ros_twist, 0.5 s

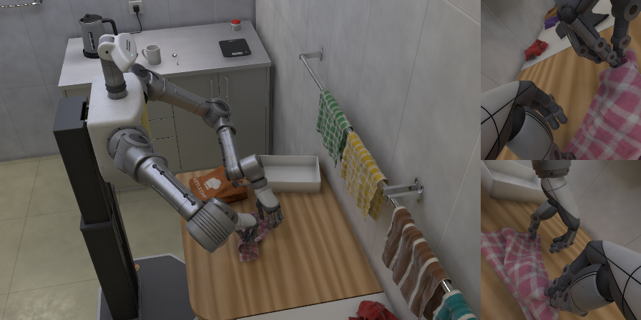R 426 -266 87, 0 0 -100, 97 26 0, 0, tips 18 45 135, 26 56 136, 7 58 136, -11 51 132. L 526 -168 50, 0 0 -100, -45 89 0, 42, tips 14 -21 134, 25 -80 136, 7 -80 135, -11 -80 131. Base. Camera 240 -1406 1400, 12 76 -63, 98 -18 -3

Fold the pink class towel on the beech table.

right_twist: {linear: {x: 0.038, y: -0.003, z: 0.001}, angular: {x: -0.01, y: 0.00, z: -0.04}}
right_gripper: {position: 0.000}
right_thumb: {thumb_x: 0.000, thumb_y: 0.000, thumb_z: 0.000}
right_index: {index_x: 0.000, index_y: 0.000, index_z: 0.000}
right_middle: {middle_x: 0.000, middle_y: 0.000, middle_z: 0.000}
right_ring: {ring_x: 0.000, ring_y: 0.000, ring_z: 0.000}
left_twist: {linear: {x: -0.005, y: 0.047, z: 0.039}, angular: {x: 0.00, y: -0.01, z: 0.08}}
left_gripper: {position: 0.042}
left_thumb: {thumb_x: 0.000, thumb_y: 0.000, thumb_z: 0.000}
left_index: {index_x: 0.000, index_y: 0.000, index_z: 0.000}
left_middle: {middle_x: 0.000, middle_y: 0.000, middle_z: 0.000}
left_ring: {ring_x: 0.000, ring_y: 0.000, ring_z: 0.000}
cmd_vel: {linear: {x: 0.000, y: 0.000}, angular: {z: 0.000}}
